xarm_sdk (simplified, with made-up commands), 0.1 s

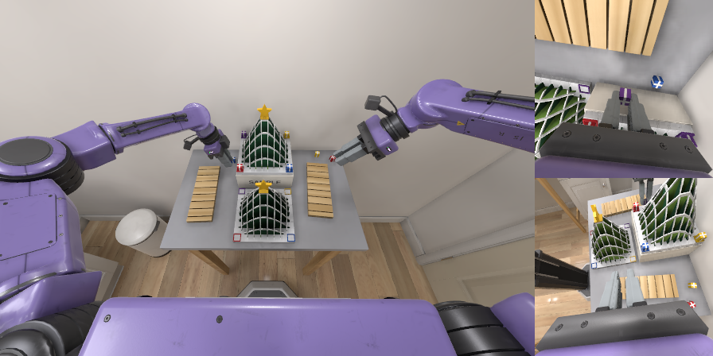R 459 -200 1131, 0 64 -77, 100 0 0, 13. L 584 157 967, 0 -29 -96, 100 -1 0, 18. Base. Head 0 54. Camera 123 0 1502, 58 0 -81, 1 -100 0
right.set_servo_cartesian([458.7, -200.5, 1131.2, 179.8, -40.1, 90.3])
right.set_gripper_position(122)
left.set_servo_cartesian([584.3, 156.6, 967.4, 179.8, 17.0, 89.6])
left.set_gripper_position(162)
base.move(0.0, 0.0, 0.0)
head.move(0.4, 54.5)

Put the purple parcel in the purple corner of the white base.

right.set_servo_cartesian([458.4, -200.7, 1131.3, 179.8, -40.1, 90.3])
left.set_servo_cartesian([573.8, 149.5, 1007.8, 180.6, 16.4, 100.1])
left.set_gripper_position(128)
base.move(0.1, 0.0, 0.0)
head.move(0.5, 54.4)
